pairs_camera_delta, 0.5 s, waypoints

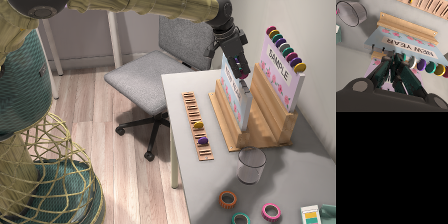R 233 -135 1039, 44 63 64, -13 -66 74, 5. Camera 874, -2 -74 -67

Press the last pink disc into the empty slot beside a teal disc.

position x=+2 y=+21 z=+18 grip=-5
